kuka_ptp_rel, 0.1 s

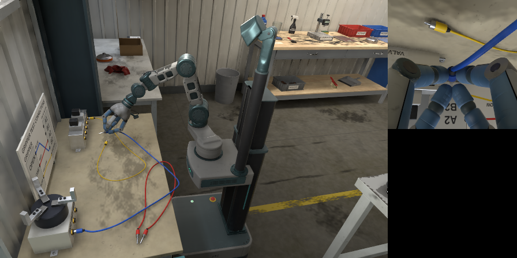R joints 78 -66 10 117 -24 13 -66, 585 -135 111, 64 26 -72, 20 85 49, 11, tips 0 -19 156, 19 0 156, 0 11 153, -11 0 152. Torso joints 500. Base. Camera 416 1074 928, -20 -80 -56, -98 19 7

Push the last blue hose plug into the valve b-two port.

PTP_REL {A1 0.75, A2 1.98, A3 0.50, A4 -0.52, A5 0.40, A6 0.04, A7 0.38}
GRIP(0.0)
